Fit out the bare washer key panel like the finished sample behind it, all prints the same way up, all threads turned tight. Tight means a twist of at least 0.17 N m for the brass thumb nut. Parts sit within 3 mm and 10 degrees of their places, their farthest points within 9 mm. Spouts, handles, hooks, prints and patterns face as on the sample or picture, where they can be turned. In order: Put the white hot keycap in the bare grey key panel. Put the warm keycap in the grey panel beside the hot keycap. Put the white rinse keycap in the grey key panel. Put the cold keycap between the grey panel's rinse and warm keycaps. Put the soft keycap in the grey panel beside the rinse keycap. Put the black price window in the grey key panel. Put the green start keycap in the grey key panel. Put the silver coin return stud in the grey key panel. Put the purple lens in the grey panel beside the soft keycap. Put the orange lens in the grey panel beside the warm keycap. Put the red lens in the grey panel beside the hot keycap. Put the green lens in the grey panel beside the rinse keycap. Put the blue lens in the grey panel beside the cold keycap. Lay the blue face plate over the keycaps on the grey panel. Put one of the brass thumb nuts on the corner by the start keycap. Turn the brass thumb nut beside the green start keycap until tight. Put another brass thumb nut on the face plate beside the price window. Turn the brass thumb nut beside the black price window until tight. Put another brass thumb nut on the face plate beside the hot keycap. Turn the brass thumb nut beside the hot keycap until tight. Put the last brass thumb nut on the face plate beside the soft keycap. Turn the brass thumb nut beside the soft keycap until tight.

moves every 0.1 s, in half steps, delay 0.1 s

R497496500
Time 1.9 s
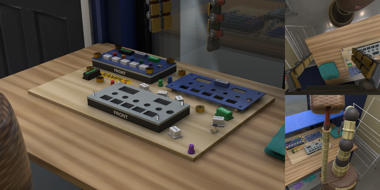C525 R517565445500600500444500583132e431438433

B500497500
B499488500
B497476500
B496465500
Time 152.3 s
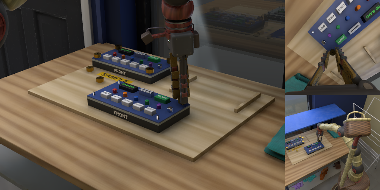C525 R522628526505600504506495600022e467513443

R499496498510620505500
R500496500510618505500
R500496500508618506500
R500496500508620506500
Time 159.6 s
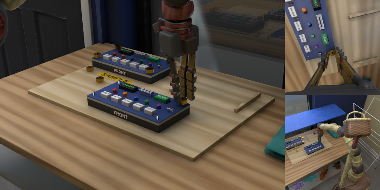C525 R522628526504600505589494545022e467513443

R500496497507614505510
R500496497505592506507
R500496497504564505500
hold
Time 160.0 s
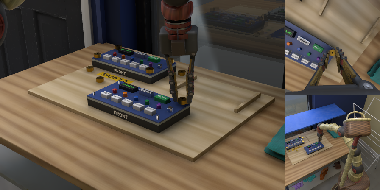C525 R522628526505600506597497476022e467513443

R499496498500498500500
R499496498499470498500
R499498498497446497500
R497498497496416495500
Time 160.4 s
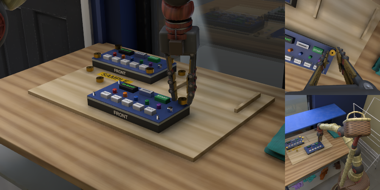C525 R522628526505600505598496481030e467513443

R499496496495388494500
R500496497493374492500
R500496497493372492500
R499496498493372492500
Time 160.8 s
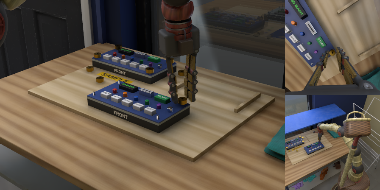C525 R522628526505600505584493554030e467513443

R500496497493372492500
R500496497492372494500
R499496496492372494500
R499496498493372495500
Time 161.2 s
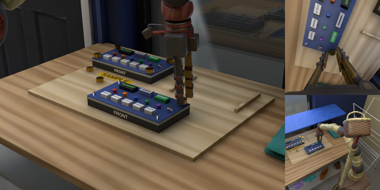C525 R522628526505600505510494599030e467513443

R500496497495372494500
R500496497493372492500
R500496497493372492500
R499496498493372492500
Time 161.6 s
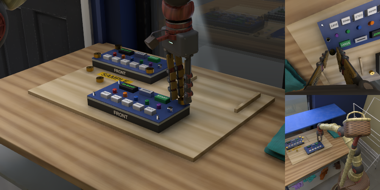C525 R522628526505600505429500571030e467513443

R500496497493372492500
R499496496493372492500
R499496498493372492500
R499496498493370492500
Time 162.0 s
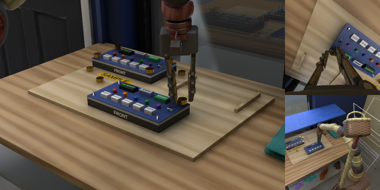C525 R522628526505600506401506490030e467513443

R499498498493370492500
R500496497492372494500
R500496497492372494500
R499496498493372492500
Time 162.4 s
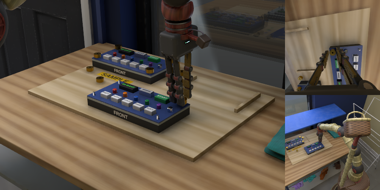C525 R522628526505600505446507416030e467513443

R497498497495372494500
R497496497495372494500
R500496497495376494486
R500496497495402494500
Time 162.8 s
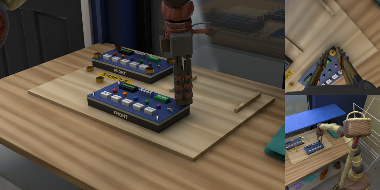C525 R522628526504600505532504405030e467513443

R500496497496434495500
R499496498499466498500
hold
hold
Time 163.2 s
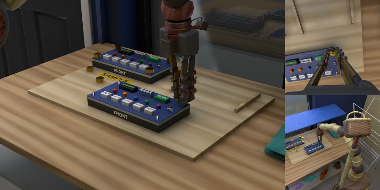C525 R522628526504600505567501426023e467513443

hold
R500496497500500500492
hold
hold
R499496496503524500500
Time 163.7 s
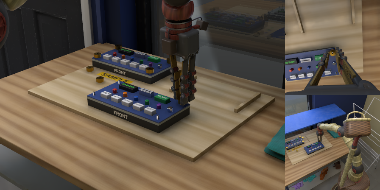C525 R522628526504600505568501426022e467513443

R499496496504550502500
R500496497504582505500
R500496497505604506500
R500496497507616508500
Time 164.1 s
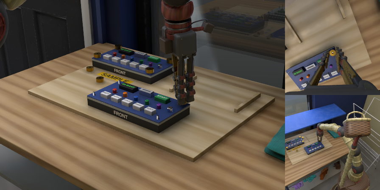C525 R522628526505600505523504403022e467513443

R499496496508620506500
R499496496508620506500
R497496497508620506500
R497496497508620506500
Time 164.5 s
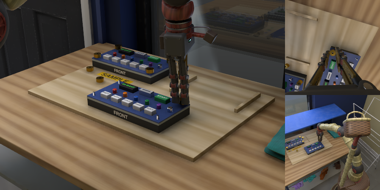C525 R522628526505600505444507417022e467513443

R499496498508620506500
R499496498508620506500
R499496498507618508500
R499496498507618508500
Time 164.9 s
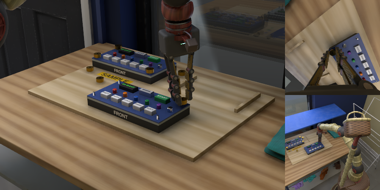C525 R522628526505600505401506486022e467513443

R499496498507620508500
R499496498508620506500
R499496498508620506500
R500496500509620508500
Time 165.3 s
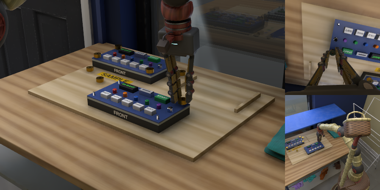C525 R522628526506600505423501564022e467513443

R500496500509620508500
R500496500509620508500
R500496500508620506500
R500496500508620506500
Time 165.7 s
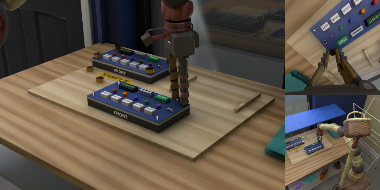C525 R522628526505600504495496600022e467514443

R502496499510620505500
R502496499510620505500
R502496499510620505500
R502496499510620505500
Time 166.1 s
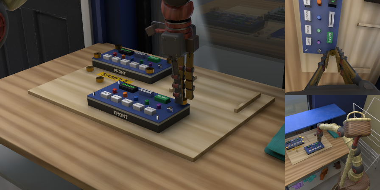C525 R522628526504600504571494571022e467514443

R502496499510620505500
R500496497507620505500
R500496497507614505510
R500496497505592503507
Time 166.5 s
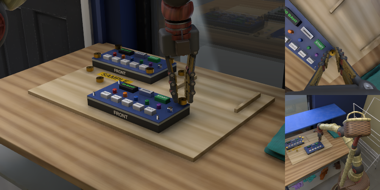C525 R522628526505600505600495496022e467513443

R500496497505564503500
hold
R500496497500500500500
R500496497499470498500
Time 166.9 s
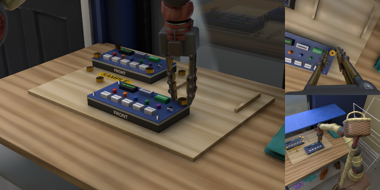C525 R522628526505600506595497470029e467513443

R499496498497446497500
R497496497496414495500
R497496497493388495500
R499496496492376494500
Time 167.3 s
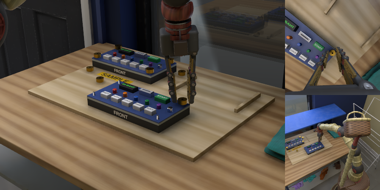C525 R522628526505600506597494524029e467513443

R500496497493372492500
R500498497495372494500
R500496497495372494500
R500496497493372492500
